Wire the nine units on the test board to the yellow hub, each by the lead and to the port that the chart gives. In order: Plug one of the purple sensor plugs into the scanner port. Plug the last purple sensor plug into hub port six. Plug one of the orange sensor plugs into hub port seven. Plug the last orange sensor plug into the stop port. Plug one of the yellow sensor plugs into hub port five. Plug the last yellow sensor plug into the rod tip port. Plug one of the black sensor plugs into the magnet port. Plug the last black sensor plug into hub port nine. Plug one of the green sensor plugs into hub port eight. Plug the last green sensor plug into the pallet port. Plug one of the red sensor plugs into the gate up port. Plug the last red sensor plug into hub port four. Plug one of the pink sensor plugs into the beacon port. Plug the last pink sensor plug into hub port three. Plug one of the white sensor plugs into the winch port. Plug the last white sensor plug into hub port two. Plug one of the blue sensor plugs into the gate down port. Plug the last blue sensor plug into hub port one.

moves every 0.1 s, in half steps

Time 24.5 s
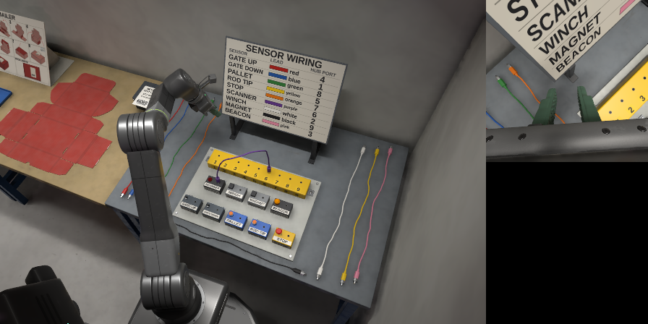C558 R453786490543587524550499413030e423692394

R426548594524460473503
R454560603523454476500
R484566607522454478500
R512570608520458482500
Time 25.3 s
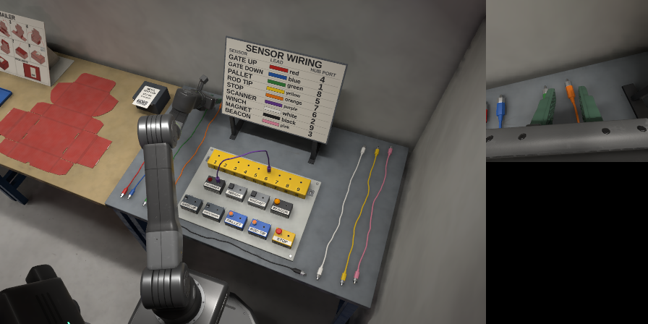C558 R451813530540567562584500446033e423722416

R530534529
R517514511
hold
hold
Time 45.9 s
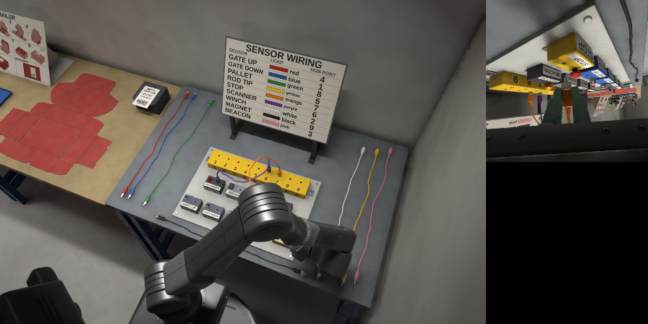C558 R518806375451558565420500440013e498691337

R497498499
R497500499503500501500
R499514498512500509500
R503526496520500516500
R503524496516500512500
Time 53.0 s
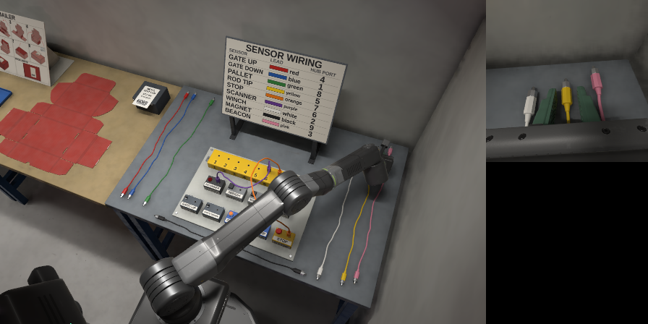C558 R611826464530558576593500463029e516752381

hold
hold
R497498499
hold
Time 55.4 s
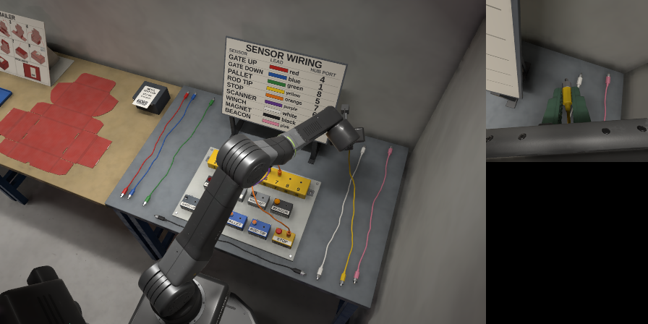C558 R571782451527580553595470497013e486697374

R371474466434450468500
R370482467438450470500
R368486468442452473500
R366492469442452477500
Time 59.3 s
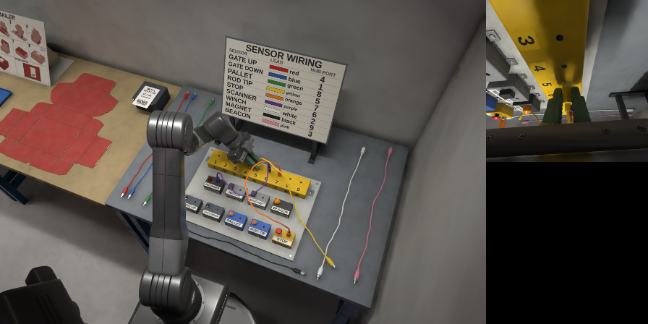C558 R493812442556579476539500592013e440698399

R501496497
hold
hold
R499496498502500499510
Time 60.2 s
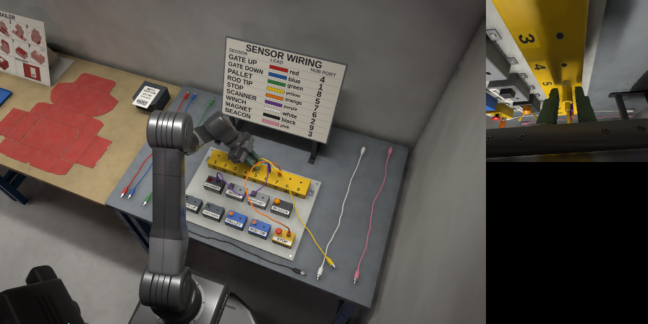C558 R493811442555580477539500592023e440697398

R491484500
R476458506
R464426509498498501500
R461396503495494503500
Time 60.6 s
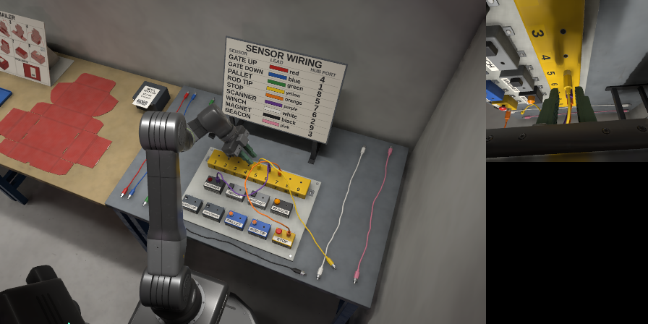C558 R489803444555580477538501592023e437693394

R478382485488484511500
R508384461477468520500
R542406436468454529500
R564436421462442535500
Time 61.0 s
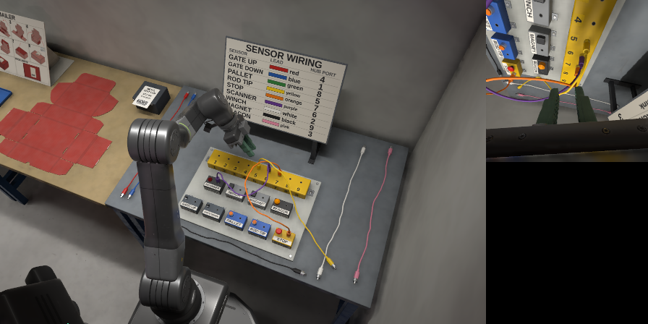C558 R492778434548584476510522597023e437681378

R577464412460434536500
R583486406460428536500
R584502401462428535500
R586516395463426532500
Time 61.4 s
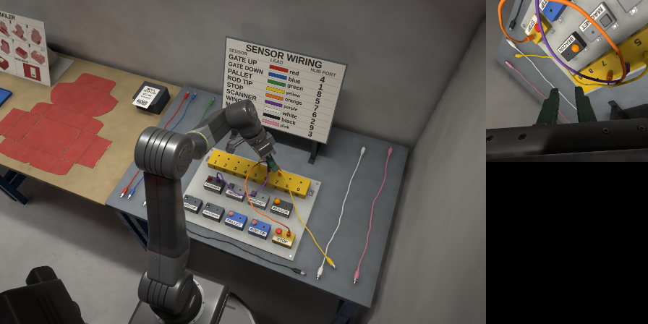C558 R509777415538589473454543578023e445675366

R584528396463426532500
R582536397462426530500
R579544399460422531500
R575548396458420532500
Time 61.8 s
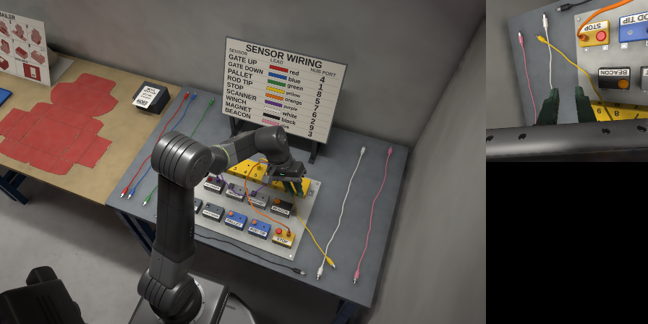C558 R525784396533589469417543535023e455675361

R573552397456418536500
R568554400455416539500
R564560401457420538500
R559568401462430535500
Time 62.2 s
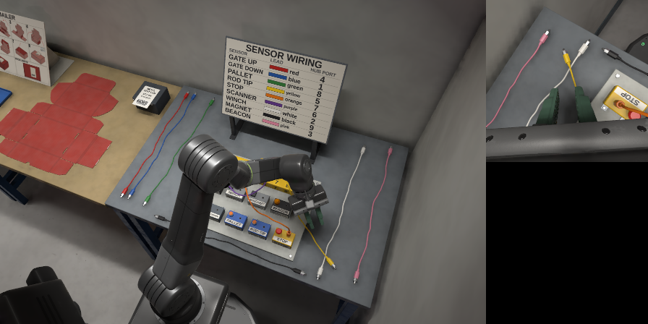C558 R542797372529586459408514463023e468680361

R554576408472450527500
R545580420484472516500
R532574439494488506500
R521560459
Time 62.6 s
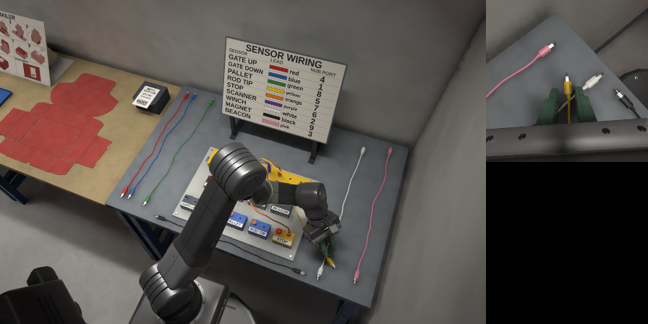C558 R551813356528585456416499446023e484688361

R511538478
R502516492
R499504498499500498500
hold
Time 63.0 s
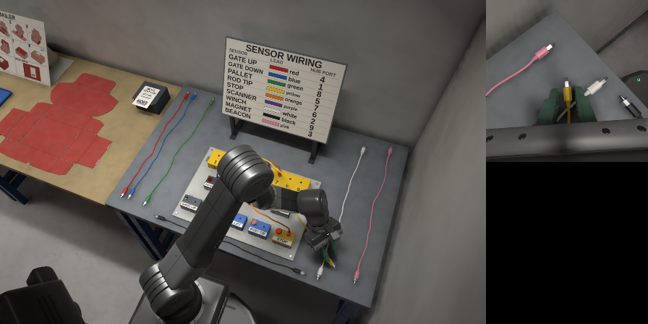C558 R552817354528585455416500446023e488691362

hold
R501510497
R504524495
R503534494
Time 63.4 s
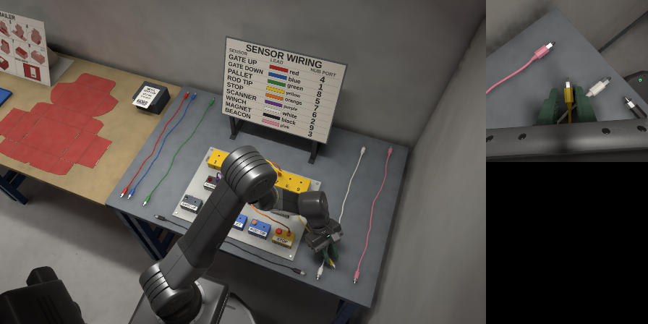C558 R553819354528585455416500446023e490693362

R502534495
R501526497
R499518498
hold
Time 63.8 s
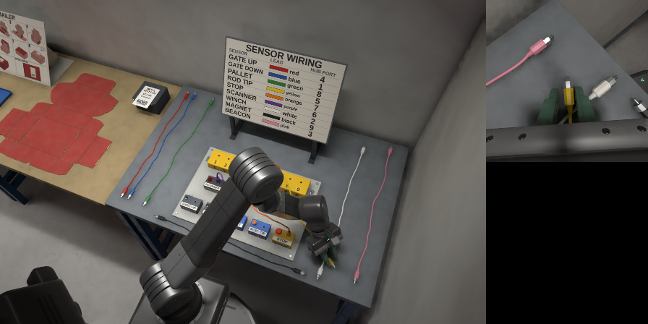C558 R553826353528585455416500446023e494697364

R497502499
hold
R497498499500500500477
hold
hold
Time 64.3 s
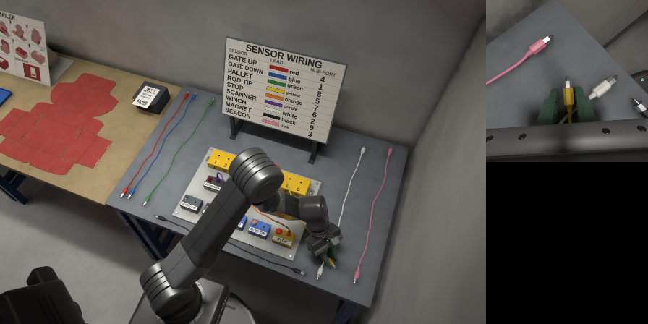C558 R553826353528585455416500446023e494697364

hold
hold
hold
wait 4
R496498500
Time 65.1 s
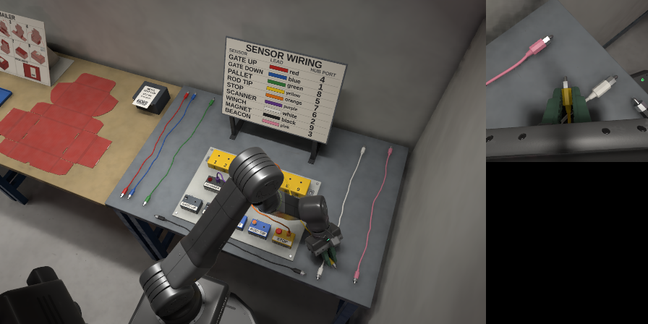C558 R553826353528585455416500446014e494697364

hold
hold
hold
R494466501
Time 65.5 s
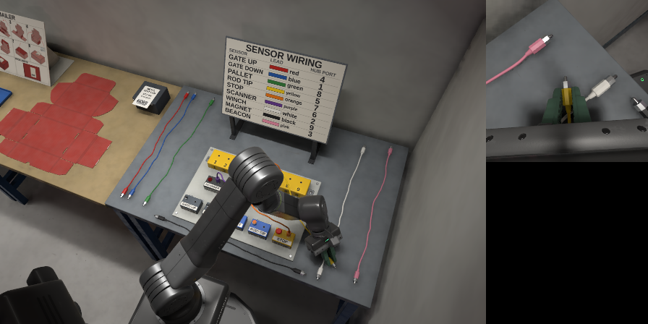C558 R553825354528585455416500446014e494697364

R487430505502502503500
R469396510506512515500
R453384515515522531500
R433382515529532548500
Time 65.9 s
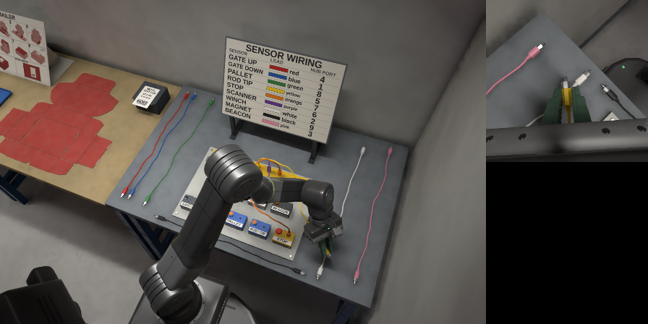C558 R546804356511591460411491455014e482686358

R416388510545538560500
R400402501561538560500
R387416494573536553500
R375438494586536539500
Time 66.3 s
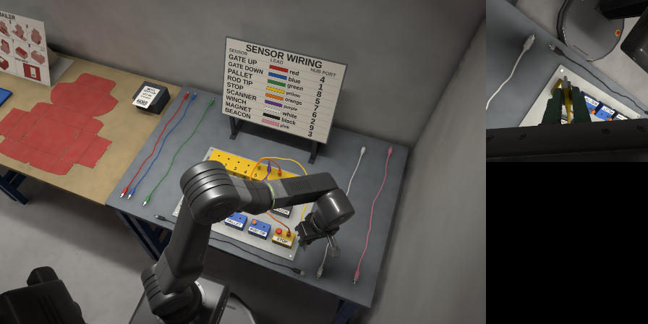C558 R524785356468595507409472470014e471675341

R373460502593536524500
R386492529598536503500
R405518560593536487500
R433548585572530481500
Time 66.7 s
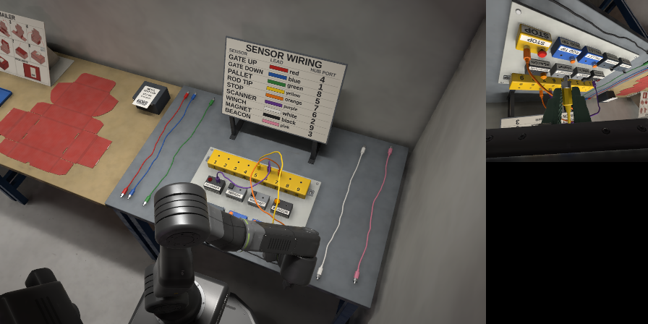C558 R502785364478567571403490480014e460669326

R458568597547524481500
R474586590524514489500
R482590571509508495500
R490580544
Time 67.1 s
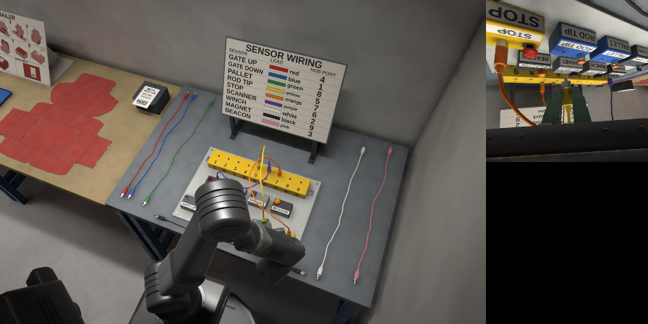C558 R497800380489556582401500487014e478676331

R493562520
R496534505
R497512502
hold
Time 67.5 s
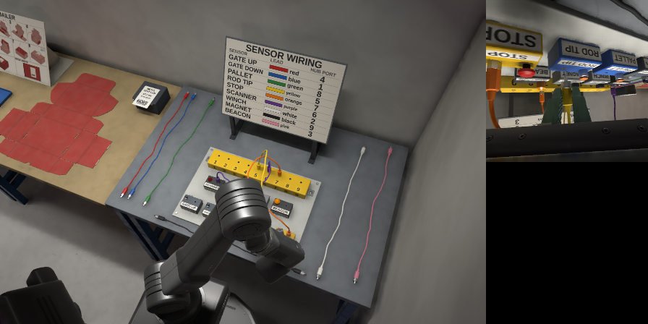C558 R497808383490556582401500488014e487682335

hold
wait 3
R500500500
hold
R498500501
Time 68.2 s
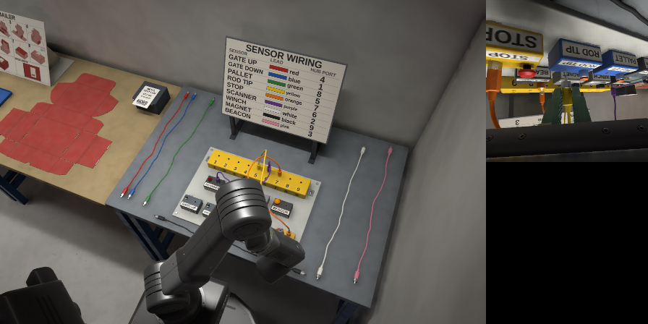C558 R497809383490556582401500488014e487682335

hold
hold
R498506501
R498512501
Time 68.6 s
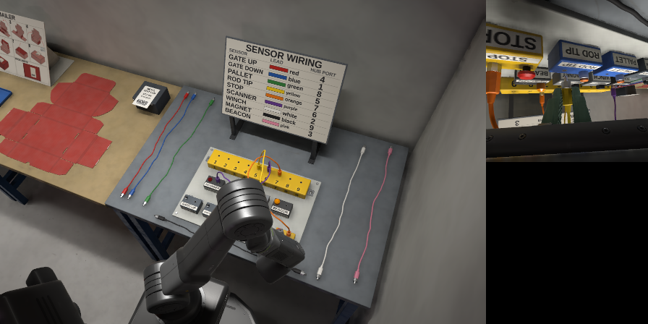C558 R497809383490556582401500488014e488683335

R498516501
R497516499
R497516499
R497518499
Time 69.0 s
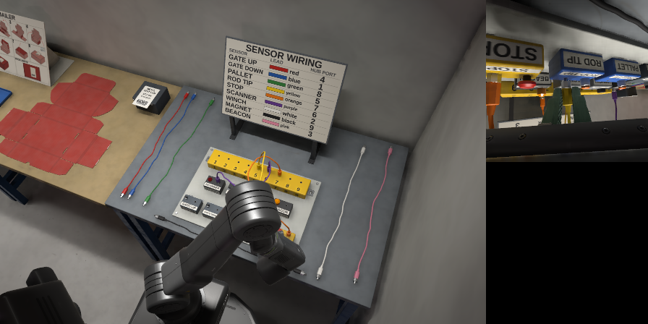C558 R497812383490555583401500488014e492686335

R497518499
R497518499
hold
R497508499
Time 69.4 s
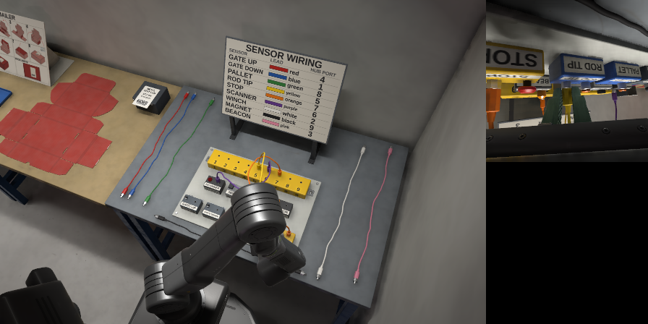C558 R497814383490554584401500488014e495688335

R497504499
R497498499
hold
hold
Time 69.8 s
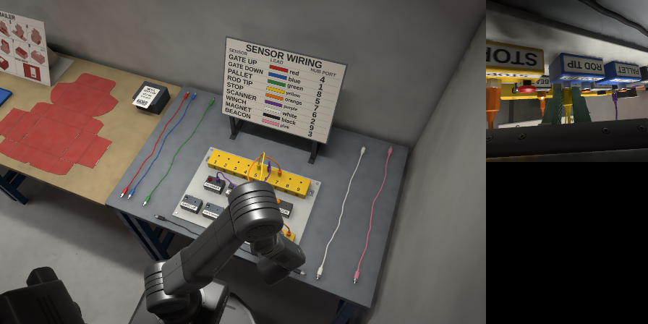C558 R497814383490556583401500488014e494687335

hold
hold
R497498499500498500510
hold
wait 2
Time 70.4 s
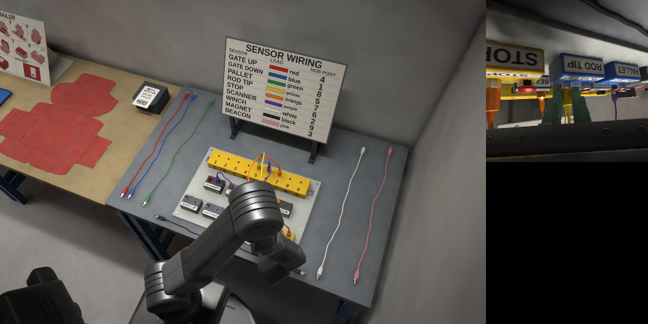C558 R497814383489556582401500487017e494687336

hold
hold
R499488487498500501500
R500466463
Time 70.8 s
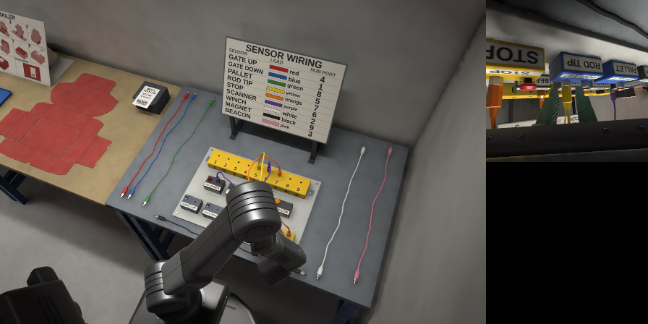C558 R497813382489556582401500487024e492686335

R498442444488492502500
R498422430468478509500
R495418434446466510500
R497428442429458505500
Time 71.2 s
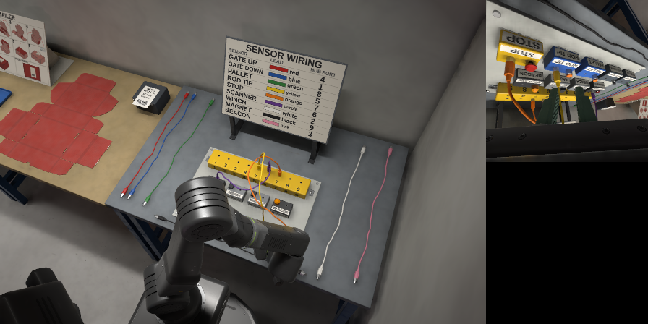C558 R497796367473575561405489471024e469672330

R505442451418454493504
R512456456413450475500
R522472461418446459508
R532490464427440447500
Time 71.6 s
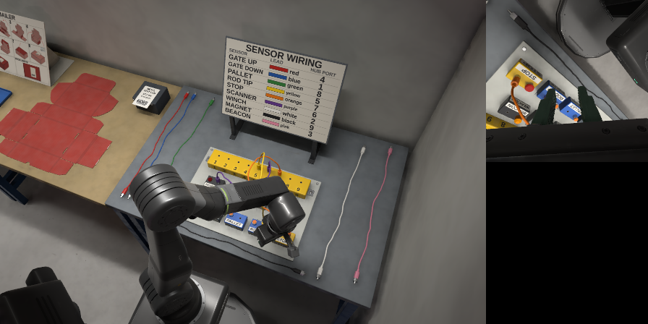C558 R500788358481598498417483447032e450667334

R541506470441436439500
R546516477456436437500
R545524482471442443500
R541530487483452452500
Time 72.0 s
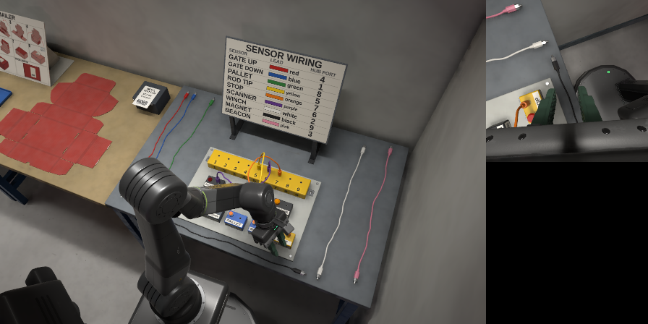C558 R510792353530591471441494420032e445667338

R537538489492462465500
R534548488499474478500
R530554488500486488500
R523548487
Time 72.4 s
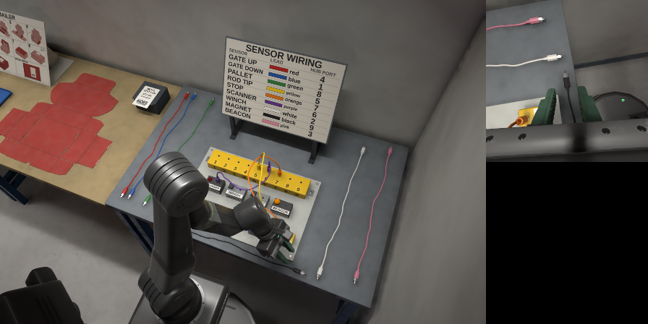C558 R517802350547585475453499411032e455670343

R514534492
R505516497502498499500
hold
hold
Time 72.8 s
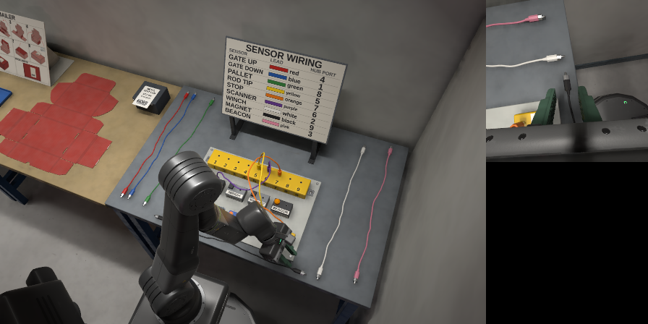C558 R519805349547585476454500411032e461672345

hold
R507518496
R516540491
R520558491
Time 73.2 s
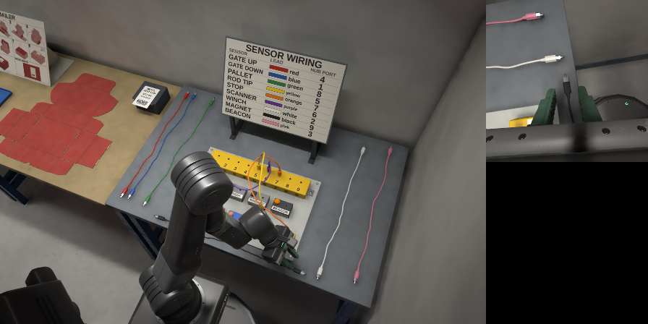C558 R521810348547585476454500411032e467674346

R520566491
R517564490
R516556491
R509542495
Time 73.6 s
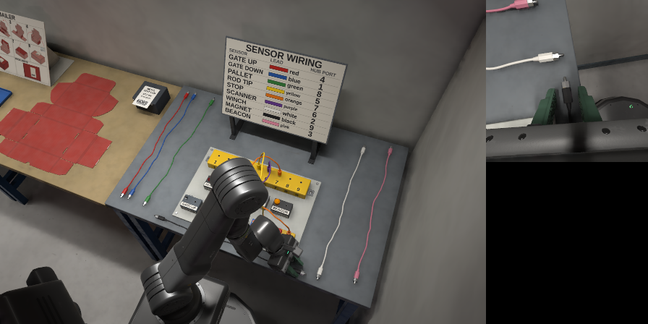C558 R525824346547585476454500411032e485684348

R502528499
R498512501
hold
hold
R497498499500500500469
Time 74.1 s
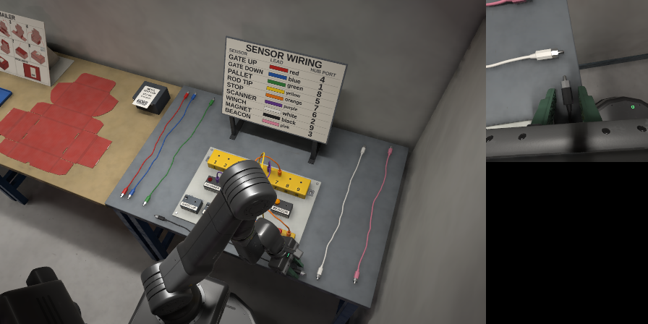C558 R525826346547585476454500411032e490687348

hold
hold
hold
hold
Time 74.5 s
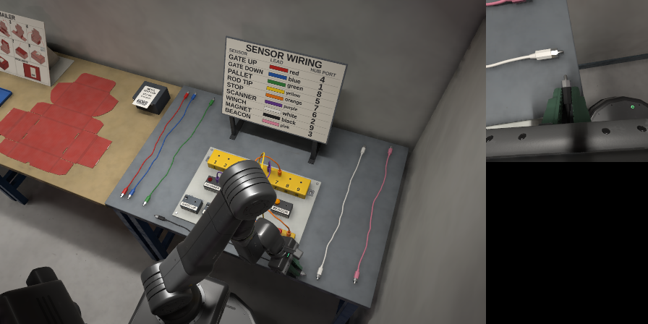C558 R525826346547585476454500411013e489687348

hold
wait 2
R494468501
R488436502
R480414504497504499500
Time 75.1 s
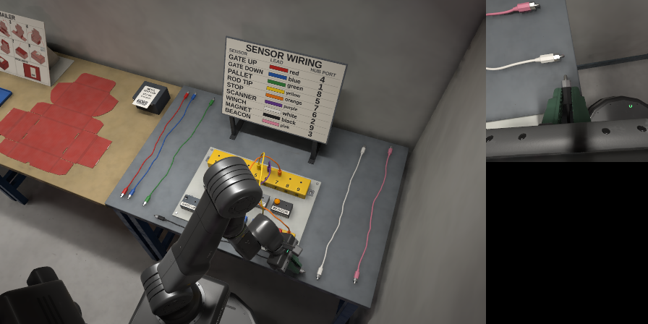C558 R524818347547585476454500411013e482682347

R477412508495508498500
R476416514492514498500
R475424521489520497500
R477432533486528503500
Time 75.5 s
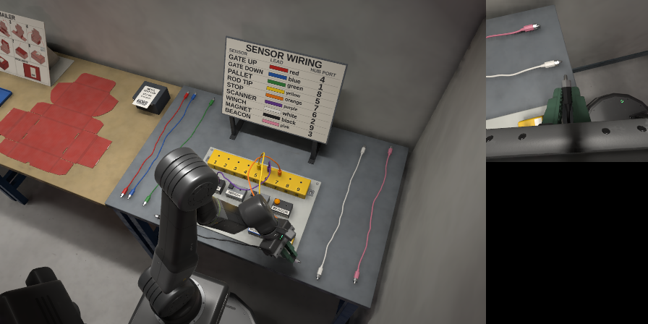C558 R520802349546583468446497416013e460672347

R480436546486534512500
R487440571491536525500
R493442595498534538500
R500450612505526550500
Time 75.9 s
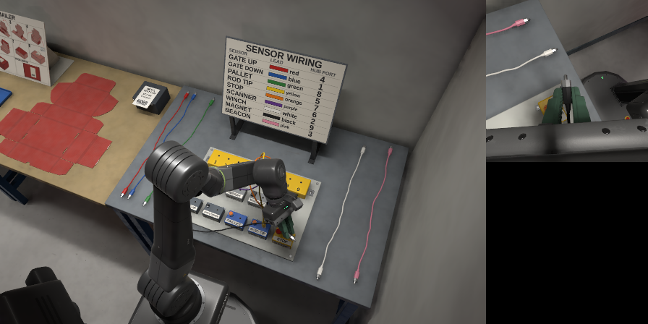C558 R517788367518587455429480433013e454672352

R506458618512516559500
R507468620523506570500
R504476619533496580500
R497486609546486582500
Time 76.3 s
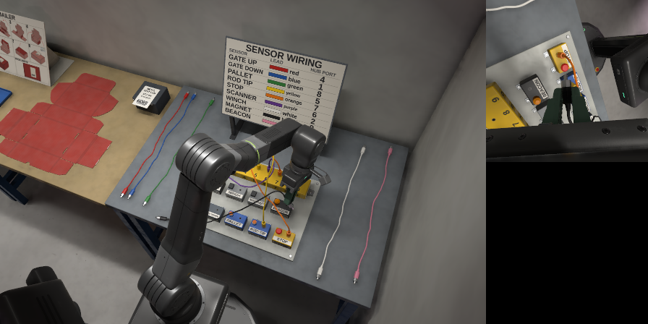C558 R518781392470591471445458427013e467680362

R489496595556478584500
R476508577564472579500
R465522561569468571500
R446544546568470561500
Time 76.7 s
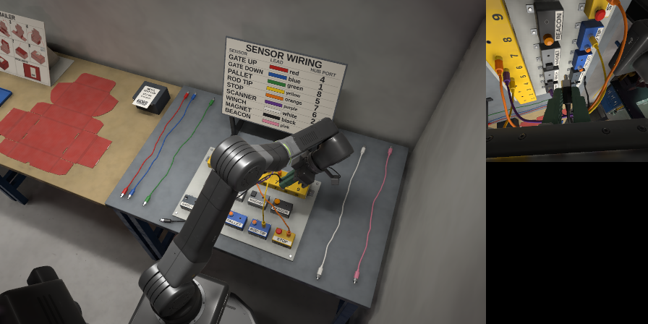C558 R512784408428569497484479404013e484692369

R428566535560474551500
R428584522538484531500
R440592508517494514500
R461582499
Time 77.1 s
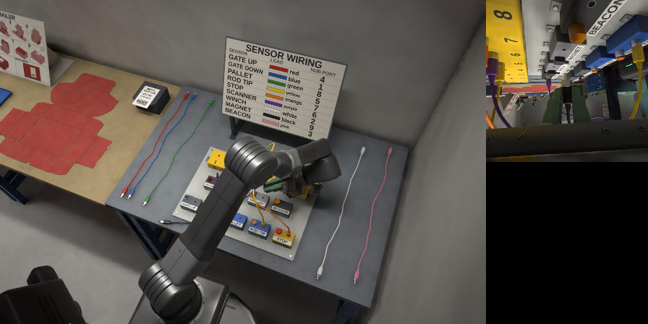C558 R498802412415553504496500400013e491702376

R480562497
R492532498
R496512497
hold
